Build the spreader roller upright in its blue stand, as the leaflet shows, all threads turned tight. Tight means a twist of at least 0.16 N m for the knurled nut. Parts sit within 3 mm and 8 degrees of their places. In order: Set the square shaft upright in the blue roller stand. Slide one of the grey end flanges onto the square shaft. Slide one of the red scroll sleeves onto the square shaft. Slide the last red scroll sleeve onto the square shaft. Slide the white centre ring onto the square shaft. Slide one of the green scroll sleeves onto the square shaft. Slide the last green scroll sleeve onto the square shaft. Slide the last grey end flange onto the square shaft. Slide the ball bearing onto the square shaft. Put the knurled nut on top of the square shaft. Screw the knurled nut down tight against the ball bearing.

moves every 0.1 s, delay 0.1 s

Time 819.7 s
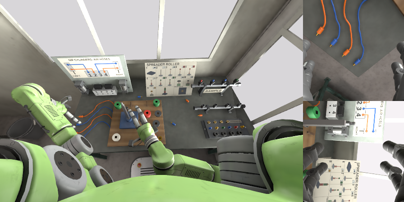C558 R481630308451524584487403521090t519447647i518553647m482553647r482447647e585635240 L378654318505600505571500429126t518574647i518426647m482426647r482574647e428614264

B499462500
B499472500
B500483500
hold
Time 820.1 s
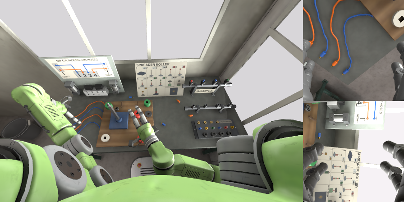C558 R481630308451524584488403521090t519447647i518553647m482553647r482447647e583635240 L377654318504600505571500429126t518574647i518426647m482426647r482574647e426614264

hold
hold
hold
hold
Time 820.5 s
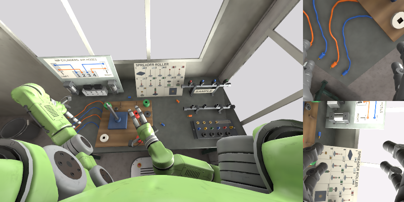C558 R482630308451524584487403521090t519447647i518553647m482553647r482447647e586635240 L378655318505600505571500429126t518574647i518426647m482426647r482574647e429614264

hold
R504504501498500503500
R503510503495499506500
R503519505491499511500
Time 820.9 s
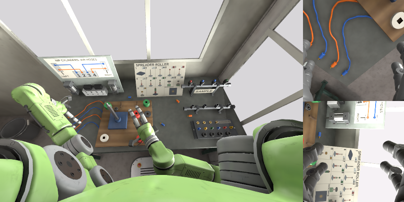C558 R481632308450525583490403523090t519447647i518553647m482553647r482447647e585635239 L378654318504600505571500429126t518574647i518426647m482426647r482574647e427614264

R503527508487499515500
R505534510483499517500
R507537511480499518500
R507537511479500519500
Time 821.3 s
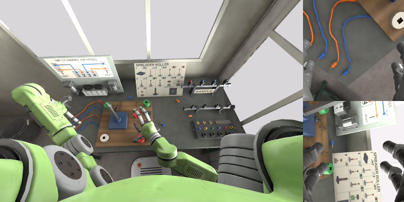C558 R483643312444529577508409540090t519447647i518553647m482553647r482447647e587633230 L378654318505600505571500429126t518574647i518426647m482426647r482574647e428614264

R507536511479500518500
R507536511479501517500
R506535512479501516500
R505536512478501515500
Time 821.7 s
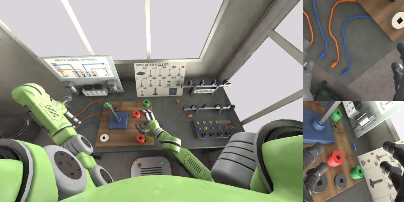C558 R485659317436536568531431566090t519447647i518553647m482553647r482447647e577634217 L378654318505600505571500429126t518574647i518426647m482426647r482574647e428614264

R505537511477502515500
R505537511477502514500
R506537511477502513500
R505533509478503511500
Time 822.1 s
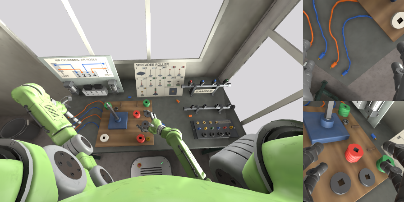C558 R488678323428542555546469583090t519447647i518553647m482553647r482447647e561639219 L378654318505600505571500429126t518574647i518426647m482426647r482574647e428614264

R503530506480503509500
R502522503486502506500
R502514500491501503500
R501507499495501501500
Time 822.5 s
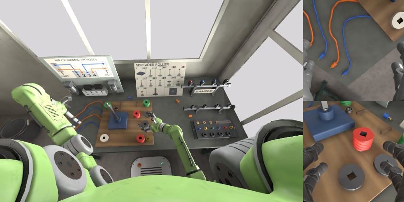C558 R489689325425546547551496586090t519447647i518553647m482553647r482447647e557641224 L378654318505600505571500429126t518574647i518426647m482426647r482574647e428614264

hold
hold
hold
R500505499500503500500t500506500i500496500m500496500r500504500
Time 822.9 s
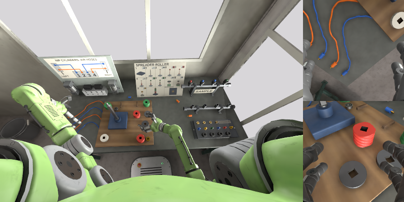C558 R489691325425547546552500585090t519447647i518553647m482553647r482447647e556642225 L378654318505600505571500429126t518574647i518426647m482426647r482574647e428614264

R499511498500507500500t500512500i500490500m500490500r500510500
R499516497500507500500t500512500i500488500m500488500r500512500
R500518497500505500500i500488500m500488500r500512500
R501514499501503500500t500504500i500488500m500488500r500512500
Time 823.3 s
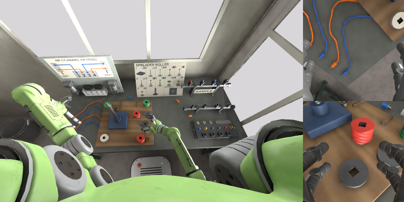C558 R488695325428547551558500581072t519457647i518545647m482545647r482455647e558642224 L378654318505600505571500429126t518574647i518426647m482426647r482574647e428614264

R501509499t500503500i500488500m500488500r500512500
R501505499500501500500t500506500i500488500m500488500r500512500
Rt500510500i500495500m500499500r500499500
Rt500504500m500498500r500502500
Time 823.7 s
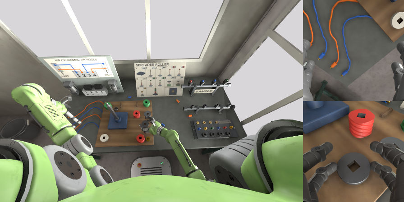C558 R488700325430547554561500580050t519464647i518530647m482535647r482465647e559642225 L378654318505600505571500429126t518574647i518426647m482426647r482574647e428614264

Rt500504499i500492498m500489498r500512498
Rt500510496i500479493m500476493r500525493
Rt500520493i500468487m500463487r500537487
Rt500519494i500473488m500462486r500539486
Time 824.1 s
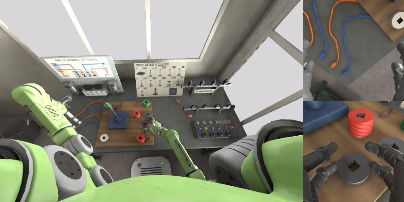C558 R488700325430547554561500579027t519474644i518517643m482533646r482466647e559642225 L378654318505600505571500429126t518574647i518426647m482426647r482574647e428614264

Rt500511497i500486494
R501499499t500488506i500525510m500493500r500508500
R500495499m500492500r500509500
R499490499m500491500r500511500
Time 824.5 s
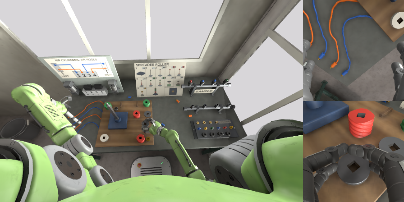C558 R489700325430547553561500579013t519481644i518510642m482534647r482465647e559642225 L378654318505600505571500429126t518574647i518426647m482426647r482574647e428614264

R495479500m500488499r500513499
R491470501i500504501m500487499r500514498
R484461502m500485498r500515497
R479456502m500483497r500516497
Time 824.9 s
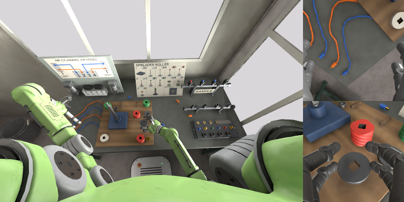C558 R485690325430548553561500580037t519473647i518526647m482535648r482466648e561641225 L378654318505600505571500429126t518574647i518426647m482426647r482574647e428614264

R476453502m500482497r500518497
R474452502m500481496r500519496
R473452502m500480496r500520496
R473452503m500478495r500521495
